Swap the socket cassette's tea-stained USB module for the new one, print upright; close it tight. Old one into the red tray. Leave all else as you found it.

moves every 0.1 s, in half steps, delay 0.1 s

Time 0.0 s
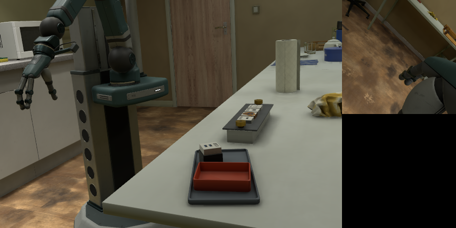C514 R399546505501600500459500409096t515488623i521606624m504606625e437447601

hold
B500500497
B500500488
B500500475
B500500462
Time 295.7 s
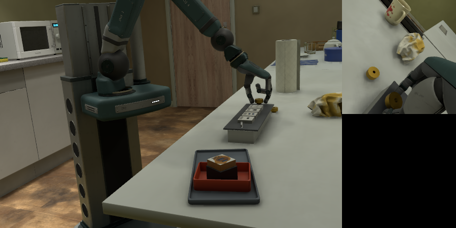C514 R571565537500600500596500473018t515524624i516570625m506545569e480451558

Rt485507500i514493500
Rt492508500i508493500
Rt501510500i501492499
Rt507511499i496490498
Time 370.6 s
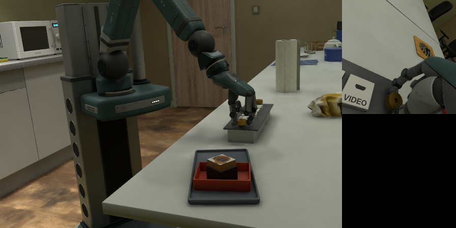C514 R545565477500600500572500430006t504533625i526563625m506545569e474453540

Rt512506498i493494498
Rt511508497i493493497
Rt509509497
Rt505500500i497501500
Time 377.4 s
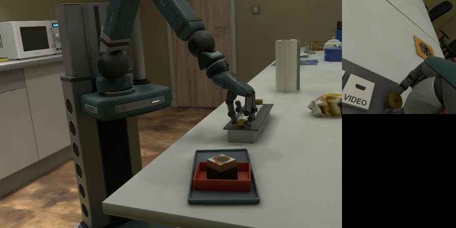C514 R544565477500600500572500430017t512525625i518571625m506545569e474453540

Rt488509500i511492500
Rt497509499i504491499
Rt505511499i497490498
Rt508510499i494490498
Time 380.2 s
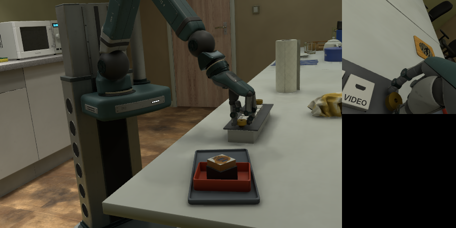C514 R544565477500600500571500430005t503534625i527562626m506545569e474453540

Rt511505498i492495497
Rt512506498i493494498
Rt511508498i494492498
Rt510509497
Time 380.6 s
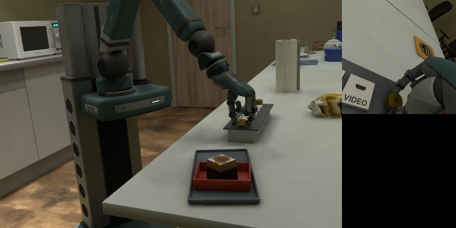C514 R544565477500600500572500430011t510530625i519566625m506545569e474453540

Rt505509497i498491498
Rt503505498i499496499
Rt502498500i499502500
Rt502496500i499505500
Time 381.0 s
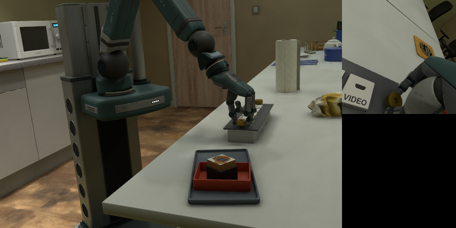C514 R544565477500600500572500430012t515529625i515567626m506545569e474453540

hold
Rt500497500
Ri500501500
Rt499499500i501500500
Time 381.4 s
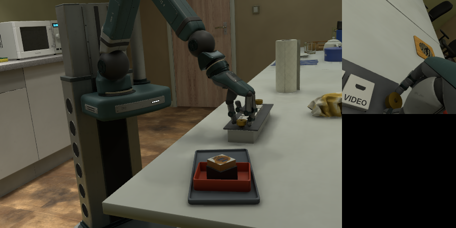C514 R544565477500600500571500430018t516525625i515571626m506545569e474453540

Rt500501500i500499500
Rt499499500i500499500m500499504
Ri500499500
Rt499503500i500496500m500499504
Rt499506500i500494500
Ri500494500
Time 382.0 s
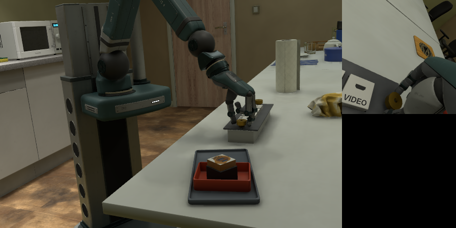C514 R544565477500600500571500430016t515525625i515569626m506544573e474453540

Rt500506500m500500501
Rt501503499i501495499
Rt501507498i502492498m500500499
Rt501511496i502488496m500500497
hold
Rm500500497
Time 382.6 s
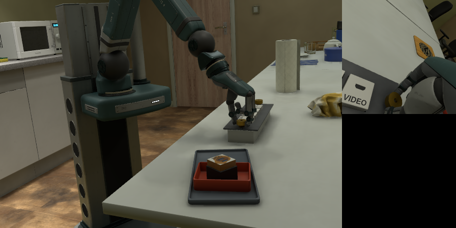C514 R544565477500600500571500430011t515529624i515566625m507543571e474453540

Rm500500497
Rm500500497
Rm500500497
hold
Rm500500497
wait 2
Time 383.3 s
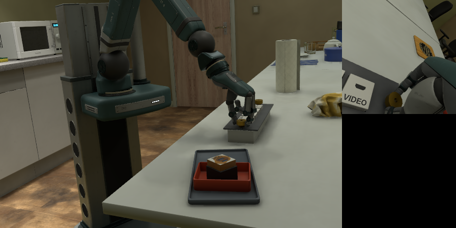C514 R544565477500600500571500430011t515529624i515566625m507544566e474453540

Rm500501497
hold
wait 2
Rt501508498i501492498m500500501
Rt500498500i500502500m500500502
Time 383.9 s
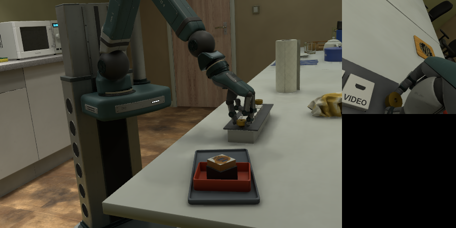C514 R544565477500600500571500430011t515529624i515566625m507545563e474453540

Rt499495500i500505500m500500503
Rt494496500i505504500m500500503
Rt488500500i511500500m500500503
Rt485505500i515495500
Rt487508500i513492500m500500502
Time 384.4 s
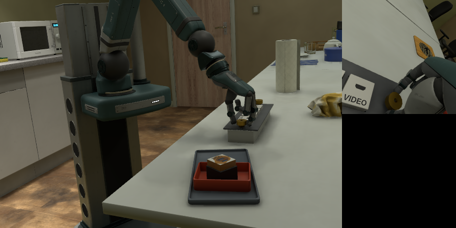C514 R544565477500600500571500430016t507526624i522570625m507544567e474453540

Rt495509500i505491500
Rt504511499i498489498
Rt509513499i493488497m500500501
Rt510508499
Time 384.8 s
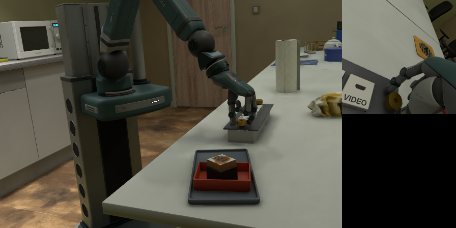C514 R544565477500600500571500430002t501536624i530560625m507544568e474453540

Rt510506499i495492497
Rt510506499i494492497m500500501
Rt511507499i494492497
Rt511507498i493492497
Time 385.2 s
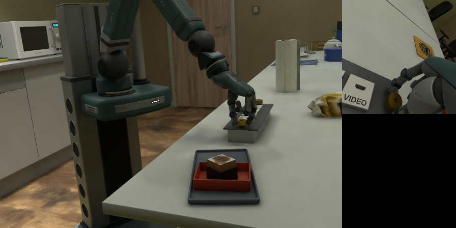C514 R545565477500600500571500430004t504534624i527562625m507544569e474453540

Rt512508497i493492496
Rt512509496i493491496
Rt511511496i494490496
Rt509512496
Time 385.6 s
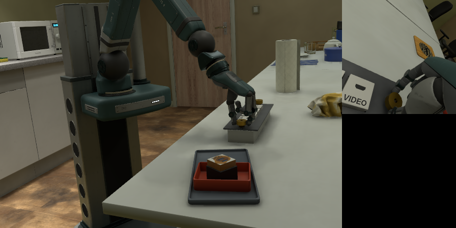C514 R544565477500600500572500430011t512530624i518566625m507544570e474453540

Rt504500500i497500500
Rt503497500i499503500
Rt502495500i499505500
Rt498496500i502503500
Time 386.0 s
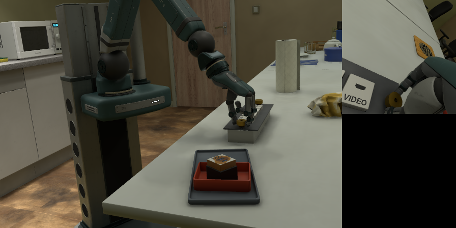C514 R544565477500600500572500430014t516527624i515568625m507544570e474453540

Rt490499500i508501500
Rt484504500i514496500
Rt484508500i515493500
Rt490509500i509492500
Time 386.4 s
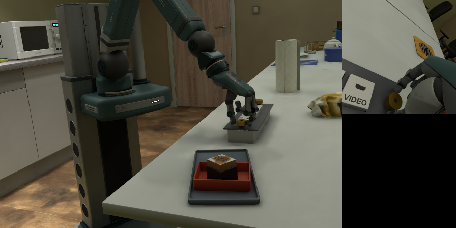C514 R544565477500600500571500430015t505526625i525569625m507544570e474453540

Rt500511499i501490499
Rt508512499i495488498
Rt510512498i494488497
Rt510506499i495492497
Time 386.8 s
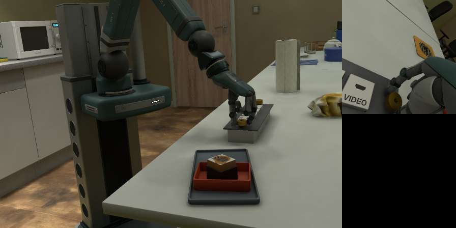C514 R544565477500600500571500430001t501536624i530560625m507544570e474453540

Rt510506499i494492497
Rt511506499i493493497
Rt511507498i493492497
Rt512508497i493492496
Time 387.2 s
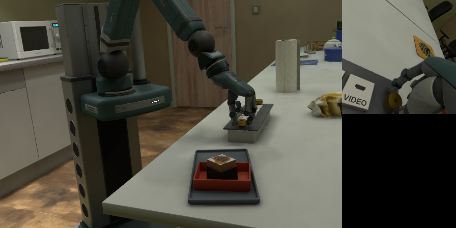C514 R545565477500600500571500430006t505533625i525563626m507544570e474453540

Rt512509497i493491496
Rt512510496i494490496
Rt511511496i496489497
Rt508512496
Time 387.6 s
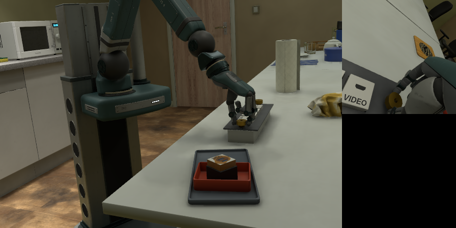C514 R544565477500600500572500430011t513530624i517566625m507544570e474453540

Rt503498500i498502500
Rt502495500i499504500
Rt500495500i500504500
Rt494497500i506502500
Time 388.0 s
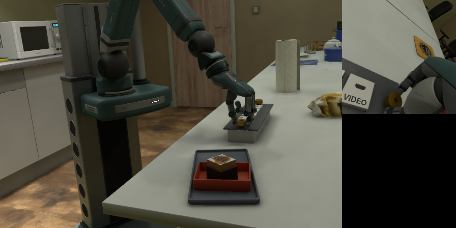C514 R544565477500600500572500430015t517527624i515569625m507544570e474453540

Rt486502500i512498500
Rt483507500i516494500
Rt487509500i512492500
Rt496510500i504491499
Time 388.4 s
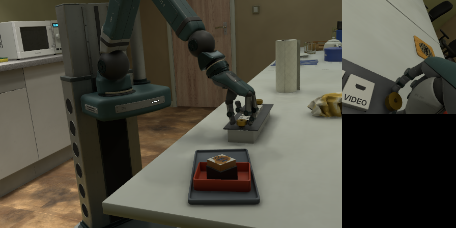C514 R544565477500600500572500430012t502528625i529567626m507544570e474453540

Rt505512499i497489498
Rt509512499i493488497
Rt510507500i494491498
Rt510506499i494492497
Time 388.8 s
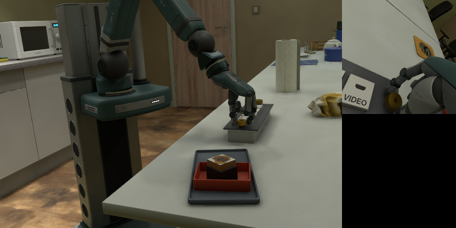C514 R544565477500600500571500430001t501536624i529560625m507544570e474453540

Rt510506499i494492497
Rt511507498i494492497
Rt511508497i493492496
Rt512509496i493491496
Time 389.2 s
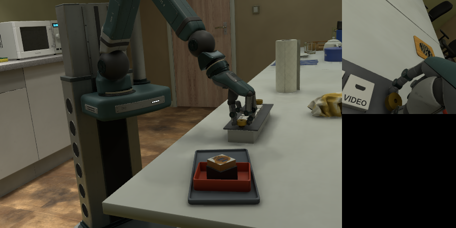C514 R545565477500600500572500430006t505532625i525563626m507544570e474453540

Rt512510496i493490496
Rt511511497i495489497
Rt509512497
Rt504499500i498501500
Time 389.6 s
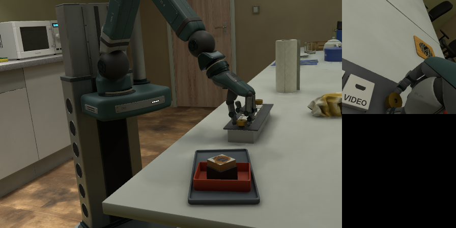C514 R544565477500600500572500430011t514529625i516566625m507544570e474453540

Rt502496500i499504500
Rt501495500i499505500
Rt497497499i503503499
Rt489500500i510500500
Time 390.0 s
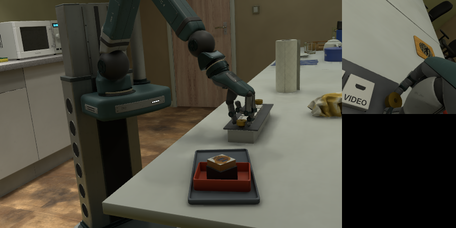C514 R544565477500600500572500430017t517525625i515570626m507544570e474453540

Rt483505500i515495500
Rt484508500i515492500
Rt492509499i507491499
Rt502511499i499490498
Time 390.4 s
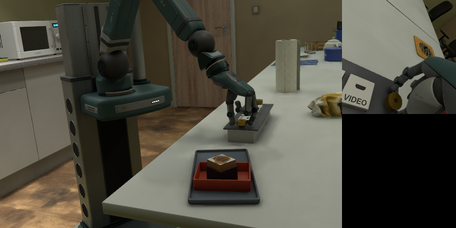C514 R544565477500600500571500430008t499531624i532564625m507544570e474453540

Rt508512499i493488497
Rt511508500
Ri495492498
Rt510507499i495492498
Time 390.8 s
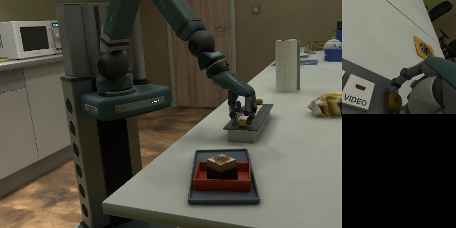C514 R544565477500600500572500430003t502535625i529561625m507544570e474453540

Rt510507498i494492497
Rt511507497i493492496
Rt512508497i493492496
Rt512509497i493491497
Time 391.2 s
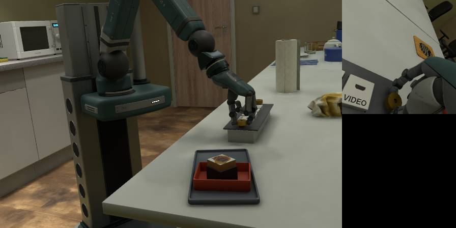C514 R545565477500600500572500430007t506532624i524564625m507544570e474453540

Rt511511497i494490497
Rt510512496i496489497
Rt505500500i497500500
Rt503497499i498502500
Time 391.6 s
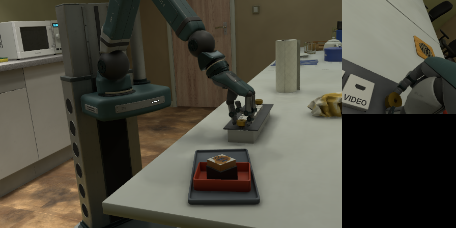C514 R544565477500600500571500430011t516529625i516566625m507544570e474453540

Rt502495500i499505500
Rt499496499i500503499
Rt492498500i507501500
Rt485503500i513497500
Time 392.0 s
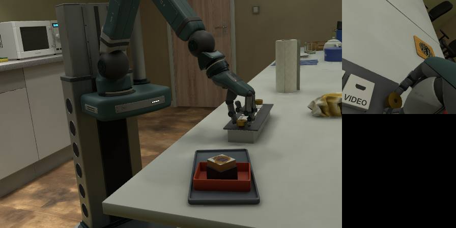C514 R544565477500600500572500430017t516525624i515570625m507544570e474453540

Rt483507500i516493500
Rt488509500i511492500
Rt498510500i503491499
Rt506512499i495489498
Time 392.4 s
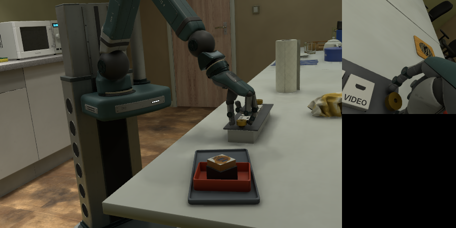C514 R544565477500600500571500430008t499531624i532563625m507544570e474453540

Rt510513499i493488497
Rt510507499i494492497
Rt510506499i495492497
Rt510506499i494492497
